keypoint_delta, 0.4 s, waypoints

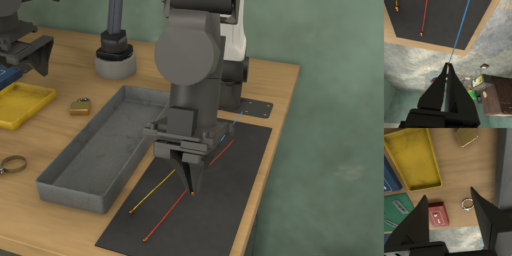R -301 354 745, -4 100 2, 94 5 -33, 75. L 9 377 440, -9 92 -37, 95 -3 -30, 5. Camera 1285, 1 55 84, 100 -2 0

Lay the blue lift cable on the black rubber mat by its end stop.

R500500500500500500500500500 L513569494495499502504499499
